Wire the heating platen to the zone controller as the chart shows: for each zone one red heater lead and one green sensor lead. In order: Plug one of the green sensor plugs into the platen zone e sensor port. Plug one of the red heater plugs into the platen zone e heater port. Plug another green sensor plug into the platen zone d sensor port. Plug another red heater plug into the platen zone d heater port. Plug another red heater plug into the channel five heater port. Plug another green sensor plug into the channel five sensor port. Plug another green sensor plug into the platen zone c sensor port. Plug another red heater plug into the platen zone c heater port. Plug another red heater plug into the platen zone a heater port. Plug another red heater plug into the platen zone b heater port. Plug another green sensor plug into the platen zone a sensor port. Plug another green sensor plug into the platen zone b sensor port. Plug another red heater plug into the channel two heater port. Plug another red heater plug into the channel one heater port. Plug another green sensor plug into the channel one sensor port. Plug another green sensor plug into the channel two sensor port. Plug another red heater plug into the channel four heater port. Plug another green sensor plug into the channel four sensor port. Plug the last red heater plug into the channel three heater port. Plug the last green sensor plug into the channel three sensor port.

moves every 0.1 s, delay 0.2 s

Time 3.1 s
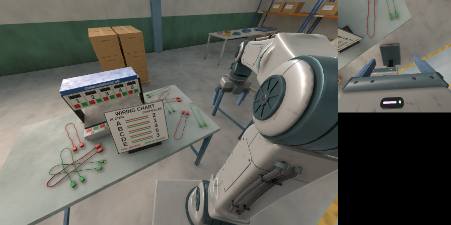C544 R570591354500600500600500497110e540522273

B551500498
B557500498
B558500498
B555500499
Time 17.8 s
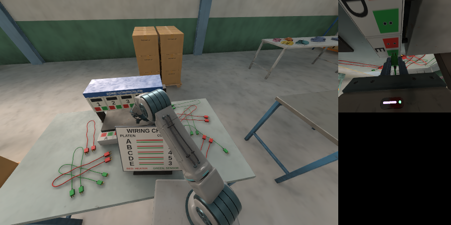C544 R486671386564576510484500599019e486568327

R501517500
R501517500
R502515501
R502516501
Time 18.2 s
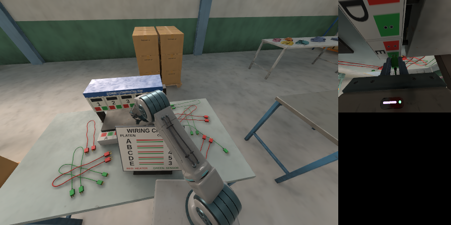C544 R485672386564576511484500599019e486570327

R502518501
R503518501
R503516501
R504516501
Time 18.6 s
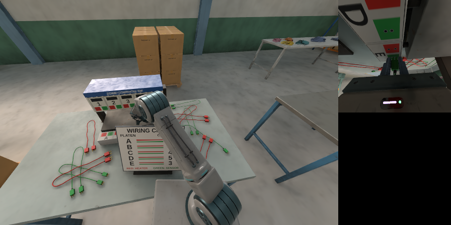C544 R485675386564576510484500599019e485571328

R504517501
R500501502500500500500
hold
hold
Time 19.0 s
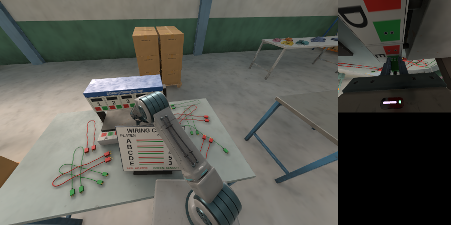C544 R485675386564576510484500599019e485571327

hold
R500501500
hold
hold
R500503500
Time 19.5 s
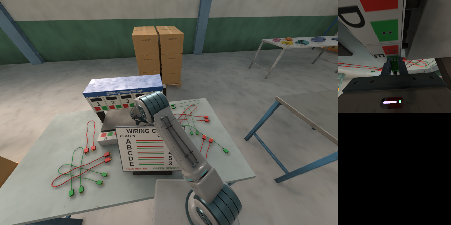C544 R485675386564576510484500599019e485571327

R500506500
R500504500
R499500499
R499499499
hold
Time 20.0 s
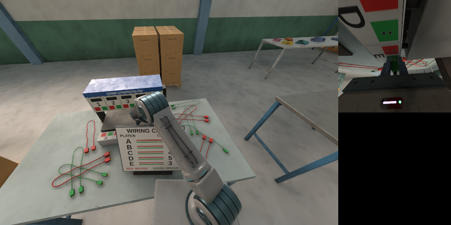C544 R485675386565576510484500599019e485571327

R500499500
hold
hold
R501501500
R501502500500500500510
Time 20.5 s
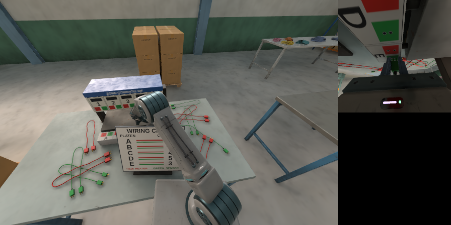C545 R485675385564576511484500599019e485571327

R501502500500500500506
hold
hold
hold
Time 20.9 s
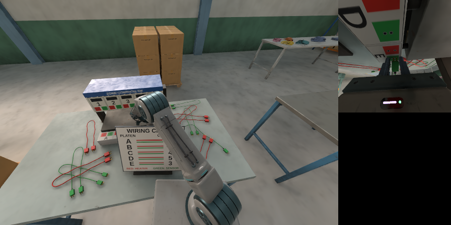C544 R485675386564576511484500599025e485571327

hold
R500501501
R500498501
R500494501
R501493500
hold
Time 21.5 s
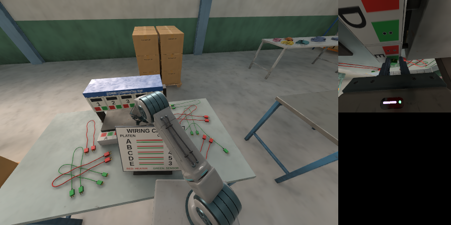C545 R485674386564576510484500599025e486570326

hold
R500500500500500500475
R499500499
hold
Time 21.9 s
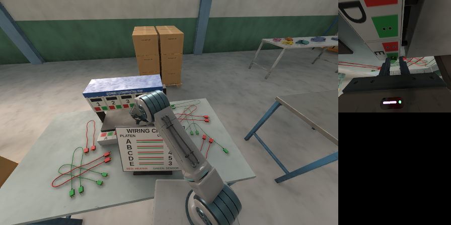C545 R485673386564576511484500599025e486570326

R500500500
hold
hold
R500500500
hold
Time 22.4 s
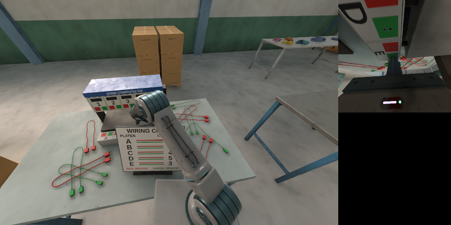C544 R485673386564576511484499599000e486570326

R501500500
hold
hold
R500500500
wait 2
R500501500
R500502500
R500503500
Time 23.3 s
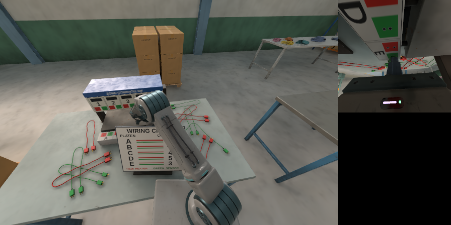C544 R485673386564576511484500599000e486570326

R500504500
R500505500
R501506500
R502508500
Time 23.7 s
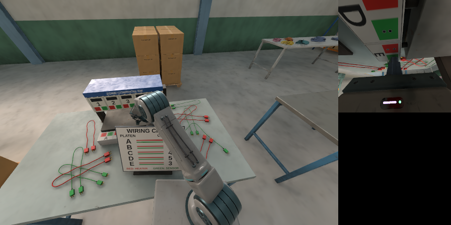C544 R485674386564576511484499599000e485571327

R503508500
R503509500
R503510500
R503512500
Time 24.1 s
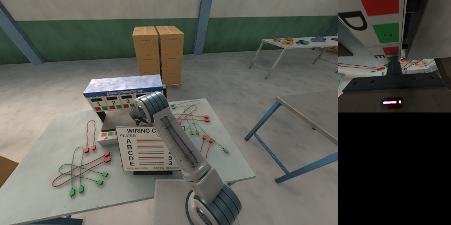C544 R484675386564576511484499599000e485572327

R504514500
R500501501500500500500
hold
hold
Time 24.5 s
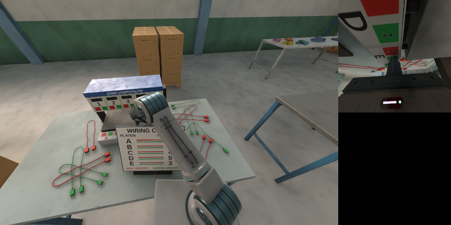C544 R484675386565575511484499599000e484572327

hold
R501501500
hold
R500502500
R500505500
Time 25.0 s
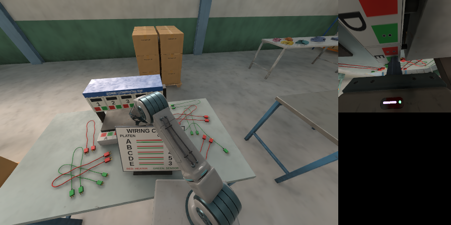C544 R484675386565576511484499599000e485572327

hold
R500501500
R500499500
hold
hold
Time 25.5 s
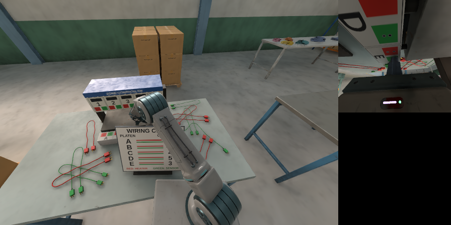C545 R484675386565575511484499599000e485572326

R501499500
hold
R500499500500500500529
hold
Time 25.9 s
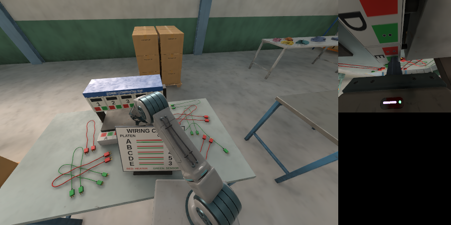C545 R484675386564576511484499599000e485571326

R501500501
hold
hold
hold
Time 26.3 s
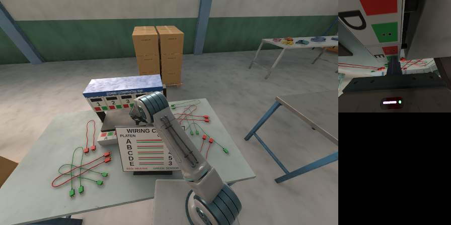C545 R484675386564576511484499599000e485571327

hold
hold
R499498499
R497494499
R494487499
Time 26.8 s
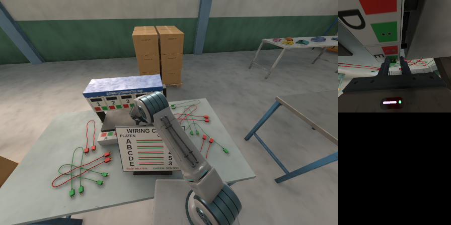C545 R484674386565576511484499599029e485571326

R490479498
R488475498
R490477499501500501500
R494485501504502506500
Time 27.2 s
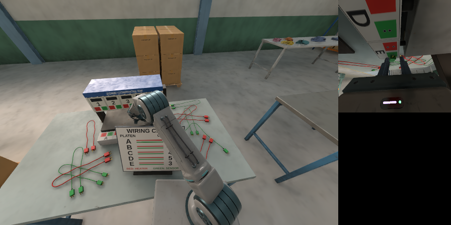C544 R480666385564576511484499599029e485568324

R498497504509504514500
R503507506513505521500
R506512506514506525500
R506513506513507528500
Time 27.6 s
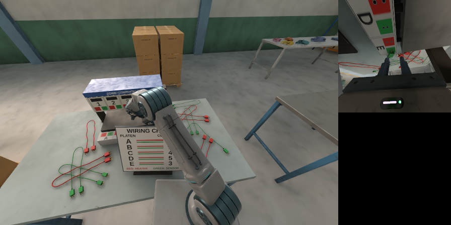C544 R479663386554583517489487599029e491559321

R506512505510507530500
R506510503507506532500
R507506502505506533500
R507502501504506531500
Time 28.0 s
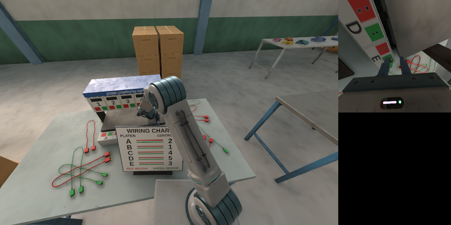C544 R481669388518594529509469595029e504549320

R507501501502505526500
R507501499499504521500
R507500498497503517500
R506499498497501516500
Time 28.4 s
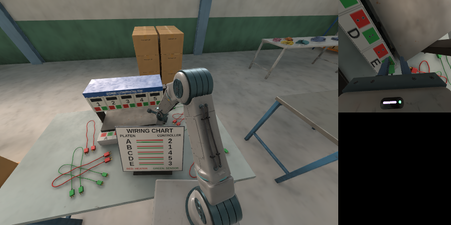C544 R484670389481592534530472591029e525546324

R505497499497500515500
R506496498497499515500
R507493498498498515500
R508491497498497516500e578534505
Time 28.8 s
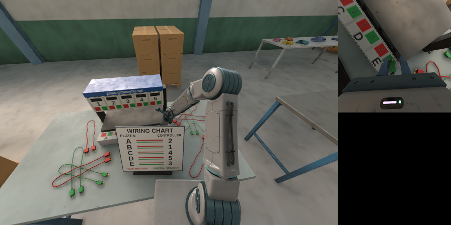C545 R487670388461587531537484591029e550552329

R509488496497494517500e585545501
R512485496498493516500e581552494
R512483495500493515500
R510485494500494513503
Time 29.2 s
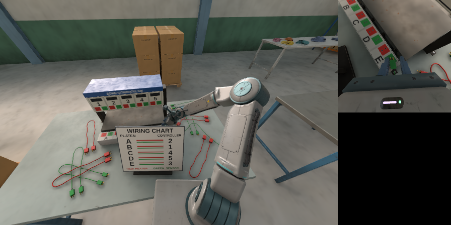C545 R491665386438574525533496594029e583568329

R507489496500495510500
R503494498500496506500
hold
R500500499500500500503
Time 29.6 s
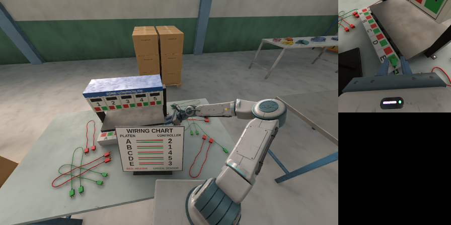C545 R494659384426564520526500597032e600584324

R500500500
hold
hold
hold
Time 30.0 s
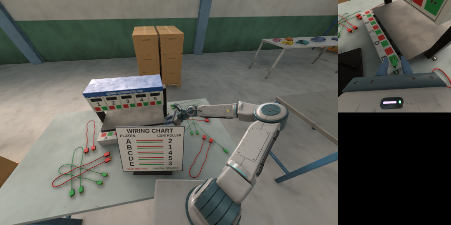C544 R494659384426564520526500597035e600584324

R498505500
R496510500
R495517501
R493521501
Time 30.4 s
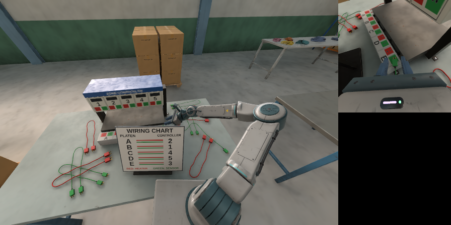C545 R493662384426564520526500597035e600585325

R494519501
R495515500
R497512500
R498511500
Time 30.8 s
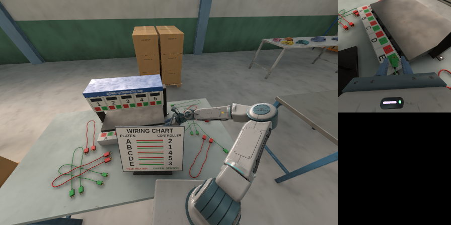C545 R491669384426564520526500597035e597589329

R499510500
R500509499
R500507500
R500504500
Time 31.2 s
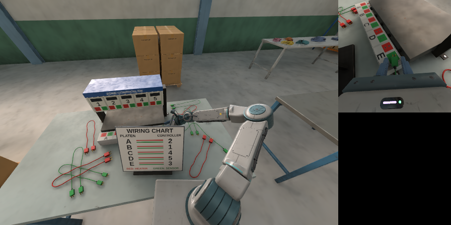C545 R490674384426564520526500597035e597592331

R500502500
hold
hold
R500500500500500500465
hold
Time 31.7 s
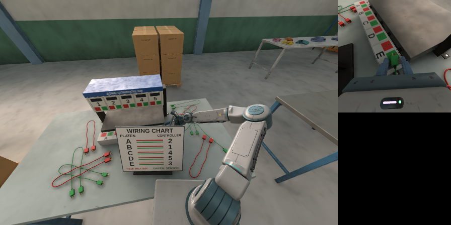C544 R490675384426564520526500597035e596592331

hold
hold
R500499500
R500496500
R500492500
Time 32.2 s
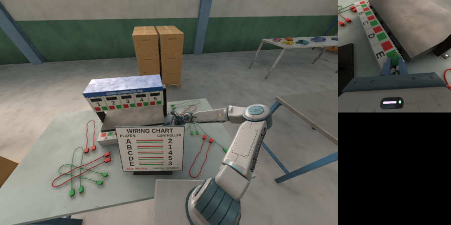C544 R490675384426564520526500597019e596592331

R500485500
R500480500
R500479499
R499481499
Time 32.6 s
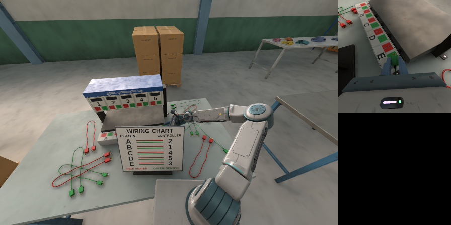C545 R490670384426564520526500597019e597588330

R500488500
R500496501
R501499501
hold
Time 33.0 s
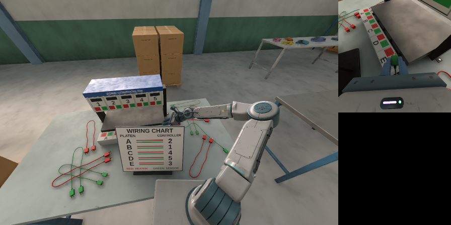C544 R490664384426565520526500597019e597585328

R500500500
R497502501500497495500
R494505502499495488500
R490507502498492479500
